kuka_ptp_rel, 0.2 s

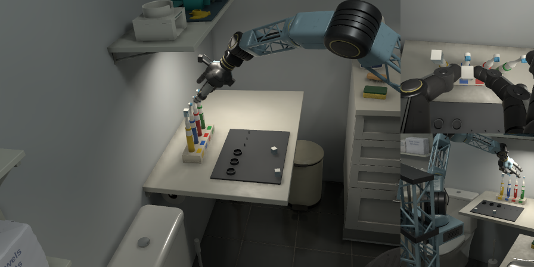R joints -48 46 -61 92 84 41 21, 935 166 1096, 65 20 -74, 33 -94 4, 15, tips 0 -20 175, 30 96 176, 0 18 178, -30 94 176. Torso joints 471. Base. Camera 35 1268 1800, 55 -65 -52, -81 -58 -12

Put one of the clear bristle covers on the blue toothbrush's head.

PTP_REL {A1 1.06, A2 -1.32, A3 3.12, A4 2.80, A5 11.19, A6 -3.58, A7 -11.54}
GRIP(0.1)
